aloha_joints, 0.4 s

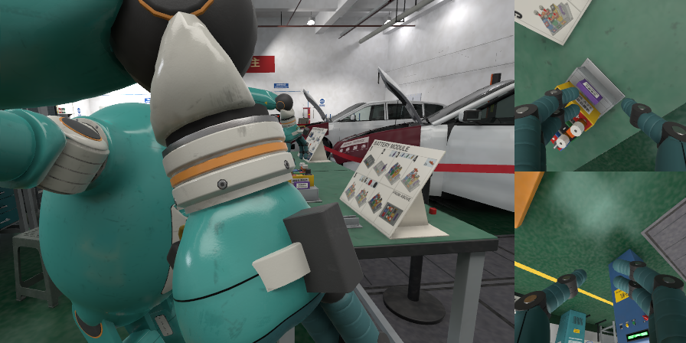R joints 69 103 -50 106 89 -76 -40, 469 -483 204, 34 -14 -93, 41 91 1, 31, tips 0 -25 146, 12 23 147, -12 23 147. L joints 72 132 -67 121 -81 68 -107, 308 555 201, 21 23 -95, -47 -83 -31, 50, tips 0 34 145, 12 -33 147, -12 -32 147. Torso joints 469. Base. Camera 464 -586 378, -28 94 -19, 96 28 -3
[1.254, 2.310, -1.168, 2.119, -1.416, 1.187, -1.871, 0.40, 0.000, 0.034, 0.145, 0.012, -0.033, 0.147, -0.012, -0.032, 0.147, 1.207, 1.803, -0.879, 1.853, 1.559, -1.330, -0.693, 0.25, 0.000, -0.025, 0.146, 0.012, 0.023, 0.147, -0.012, 0.023, 0.147, 0.469, 0.000, 0.000, 0.000]

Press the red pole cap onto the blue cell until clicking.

[1.253, 2.307, -1.165, 2.119, -1.418, 1.191, -1.868, 0.39, 0.000, 0.034, 0.146, 0.012, -0.032, 0.147, -0.012, -0.033, 0.147, 1.206, 1.802, -0.880, 1.850, 1.559, -1.328, -0.695, 0.25, 0.000, -0.025, 0.146, 0.012, 0.023, 0.147, -0.012, 0.023, 0.147, 0.469, 0.031, -0.045, 0.177]
